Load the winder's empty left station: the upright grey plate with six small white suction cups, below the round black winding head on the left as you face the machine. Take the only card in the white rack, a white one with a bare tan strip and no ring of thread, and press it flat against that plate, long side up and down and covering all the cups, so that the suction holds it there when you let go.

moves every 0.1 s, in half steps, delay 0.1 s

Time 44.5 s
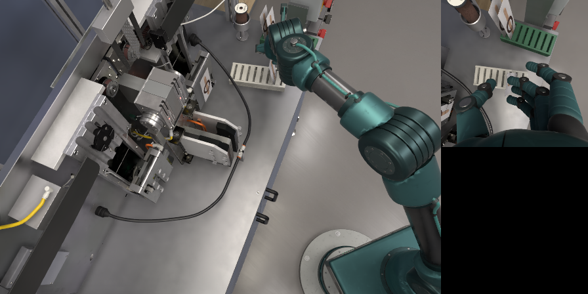C569 R521715403501588548600502494023t500455644i535527647m512493635r488501641l465489633

Rl500497495
Rl500498495
Rl500498495
Rl500498495
R502500500500498500500l500498495
R512496500503488505500l500498495
R524494497504476511500l500498495
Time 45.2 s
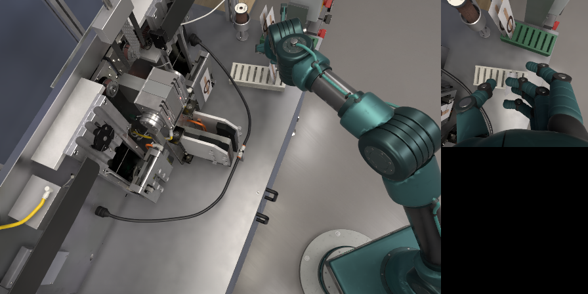C569 R521715403500588548600503495023t500455644i535527647m512492634r488501641l465485624

R531492494505468515500
R531494492505466515500
R529494492505466517500l500500499
R527498493503466518500
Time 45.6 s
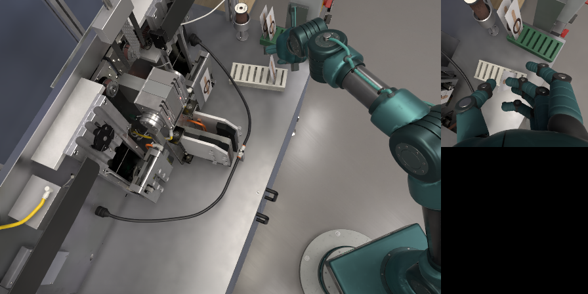C569 R527714402481585550598512517023t500455644i535527647m512493634r488501641l465483620

R525508493503466516500
R523516493505466515500
R521524492505466515500
R519528492503466518500
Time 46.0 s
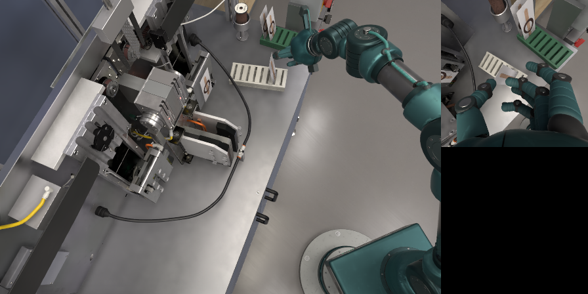C569 R531716400460580546589521540023t500455644i535527647m512493634r488501641l465483619

R519532492503466518500
R517534495505468515500
R515536493505468515500
R513536495505468515500
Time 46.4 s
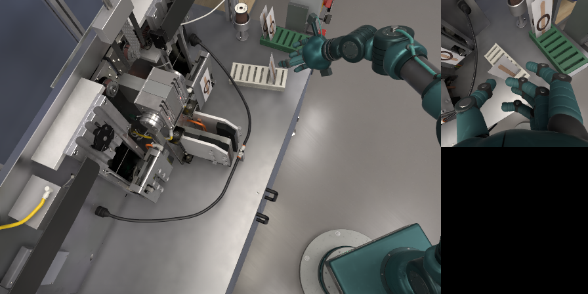C569 R534722399443573537575528560023t500455644i535527647m512493634r488501641l465483619

R508538498503470516500
R500542500503472514500
R492546502504474511500
R491544504504478509500
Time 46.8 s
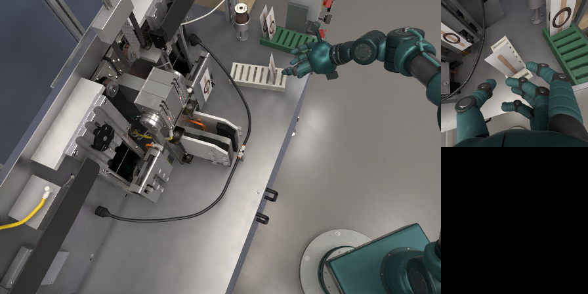C569 R535730398429566525557533575023t500455644i535527647m512493634r488501641l465483619

R495530503502486508500
hold
hold
hold
